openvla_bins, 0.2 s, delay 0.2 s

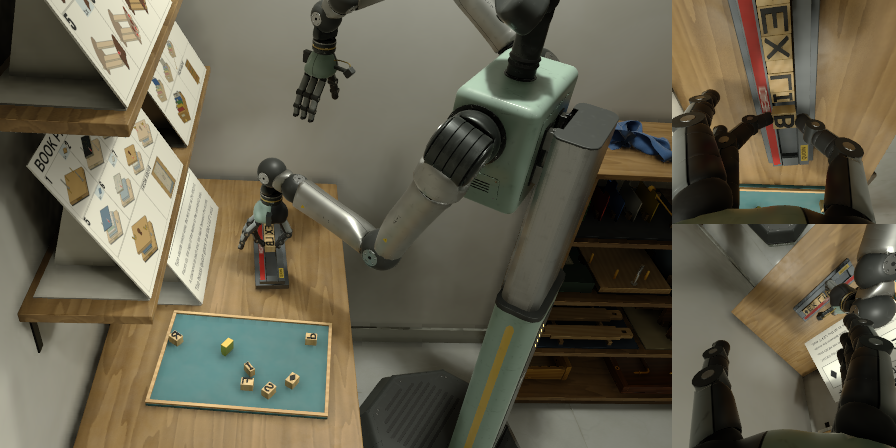R -43 -317 1693, -8 79 61, -54 48 -70, 126, tips 0 -75 145, 23 74 147, 0 74 147, -23 74 147. L -183 52 1791, -9 79 61, 100 10 1, 23, tips 0 22 144, 23 -78 145, 0 -19 146, -23 -77 145. Base. Camera 1205, 9 -79 -61

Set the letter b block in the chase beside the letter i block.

128 128 128 128 128 128 255 128 128 128 128 128 128 128 128 128 128 128 128 128 130 131 128 128 128 18 128 128 128 128 128 128 128 128 128 128 128 128 128 128 128
